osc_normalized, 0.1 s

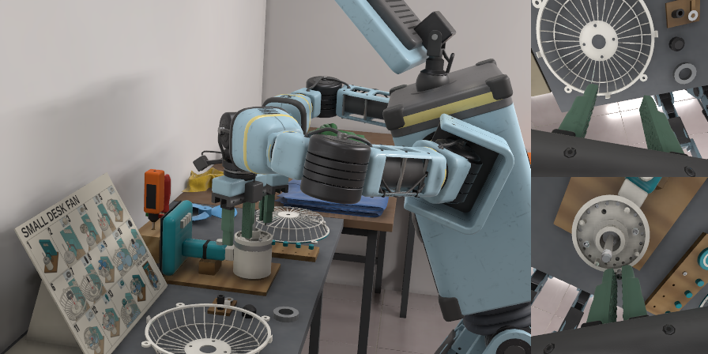R 447 -78 153, 1 0 -100, 69 -72 1, 8. L 433 292 232, 0 0 -100, -43 -90 0, 48. Base. Camera 125 1689 734, 18 -95 -26, -98 -19 5

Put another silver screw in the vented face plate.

[0.000, 0.000, 0.000, 0.000, 0.000, 0.000, 0.99, 0.000, 0.000, 0.000, 0.000, 0.000, 0.000, 0.13, 0.000, 0.000, 0.000]
